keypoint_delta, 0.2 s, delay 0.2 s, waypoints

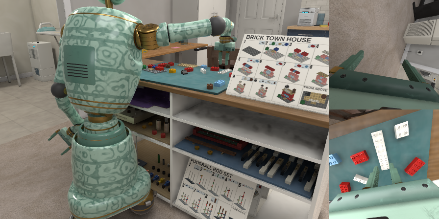R 351 293 1541, 0 100 -1, 78 -1 -63, 29. L -687 786 1422, -76 64 -12, -65 -72 26, 110. Base. Camera 1148, 0 36 93, 100 1 0

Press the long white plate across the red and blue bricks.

R500509500500499500501499501 L500501501500497500499498499 B500500500
